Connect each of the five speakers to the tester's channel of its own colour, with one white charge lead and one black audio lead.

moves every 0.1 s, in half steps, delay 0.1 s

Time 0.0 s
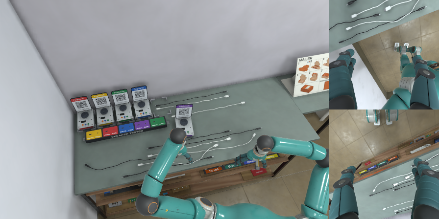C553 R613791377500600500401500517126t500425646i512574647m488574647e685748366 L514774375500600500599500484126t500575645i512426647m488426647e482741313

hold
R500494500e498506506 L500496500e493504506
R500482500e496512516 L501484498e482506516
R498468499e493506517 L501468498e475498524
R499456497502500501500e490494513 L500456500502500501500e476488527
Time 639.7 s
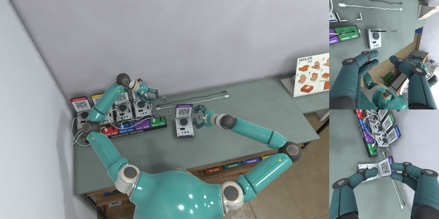C553 R540769442437554556512436576025t500478630i512520631m488520631e638735367 L483758462568573507573432501024t500521645i512480646m488480646e405751406

hold
hold
hold
hold
Re504514505
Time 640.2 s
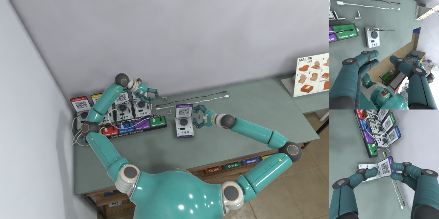C553 R540769442437554556512436576025t500478630i512520631m488520631e638735367 L483756461569572507572431501024t500521645i512480646m488480646e403751405

Re505532509 Le499494498
Re506542510
Re504536509
R500502500e501540513
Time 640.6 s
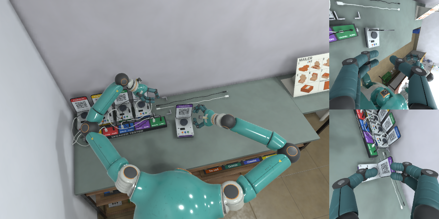C553 R540769442437554556512436576025t500478630i512520631m488520631e639740369 L483756461569572507572431501024t500521645i512480646m488480646e403750405

Re501544513
Re500540511
hold
hold
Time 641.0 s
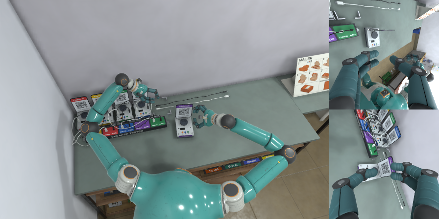C553 R540769442437554556512436576025t500478630i512520631m488520631e640749371 L483756461569572507572431501024t500521645i512480646m488480646e403750405

hold
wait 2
B500498502
B500496504
B500493507
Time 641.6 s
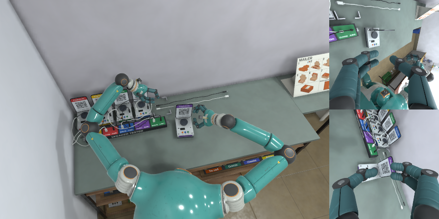C553 R540769442437554556512436576025t500478630i512520631m488520631e640750371 L483756461569572507572431502024t500521645i512480646m488480646e403750405

B500490509
B500487512
B500484515
B500481517
